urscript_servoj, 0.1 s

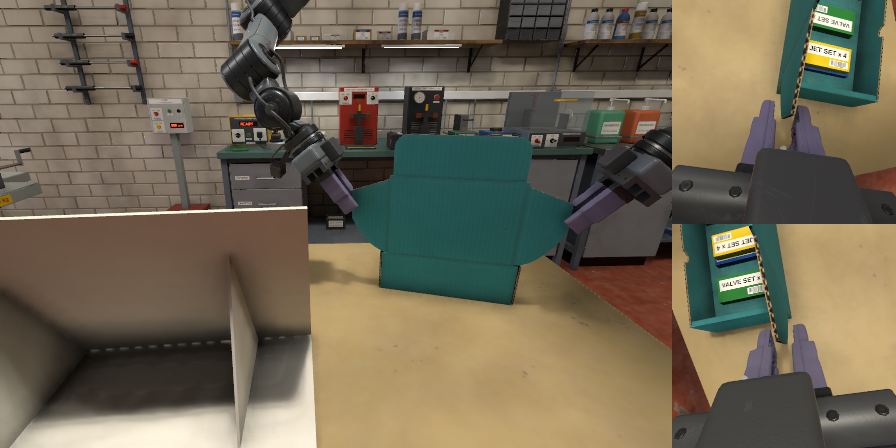R joints 12 49 -38 84 -62 1 7, 367 -249 174, 0 62 -79, 100 -7 -5, 19. L joints 19 31 -39 79 -69 -13 7, 390 115 174, -8 -61 -79, -100 6 5, 19. Torso joints 760. Base. Camera 970 -147 364, -91 -19 -36, -21 98 -1
servoj([0.2142, 0.8587, -0.6557, 1.4681, -1.0777, 0.0124, 0.1303]) # right
rq_move(204) # right
servoj([0.3347, 0.5470, -0.6773, 1.3853, -1.1999, -0.2356, 0.1228]) # left
rq_move(204) # left
set_torso([0.760])
set_base([0.000, 0.000, 0.0000])

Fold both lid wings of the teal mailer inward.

rq_move(212) # right
rq_move(212) # left
